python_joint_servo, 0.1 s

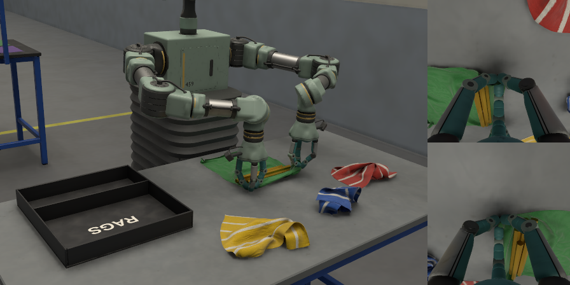R joints 84 24 -93 88 -127 101 63, 537 -100 15, 1 1 -100, -87 50 0, 8, tips 0 -7 147, 9 6 147, -16 9 146. L joints 87 27 -93 91 -125 103 62, 530 117 39, -1 0 -100, 86 50 -1, 1, tips 0 6 147, 5 -8 147, -9 -5 141. Torso joints 344. Base. Camera 1580 -1029 655, -75 56 -34, 59 81 4
right.servo_j([1.473, 0.420, -1.623, 1.536, -2.209, 1.761, 1.103])
right.gripper.move(0.008)
right.move_thumb(0.000, -0.007, 0.147)
right.move_index(0.009, 0.006, 0.147)
right.move_middle(-0.016, 0.009, 0.146)
left.servo_j([1.522, 0.467, -1.625, 1.584, -2.175, 1.802, 1.084])
left.gripper.move(0.001)
left.move_thumb(0.000, 0.006, 0.147)
left.move_index(0.005, -0.008, 0.147)
left.move_middle(-0.009, -0.005, 0.141)
torso.move(0.344)
base.move(0.000, 0.000, 0.000)

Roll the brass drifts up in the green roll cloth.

right.servo_j([1.466, 0.419, -1.627, 1.534, -2.212, 1.757, 1.105])
right.gripper.move(0.005)
right.move_thumb(0.000, -0.002, 0.146)
right.move_index(0.010, 0.005, 0.146)
right.move_middle(-0.015, 0.009, 0.146)
left.servo_j([1.523, 0.466, -1.625, 1.582, -2.174, 1.802, 1.082])
left.gripper.move(0.023)
left.move_thumb(0.000, -0.020, 0.129)
left.move_index(-0.025, 0.014, 0.119)
left.move_middle(0.011, 0.006, 0.127)
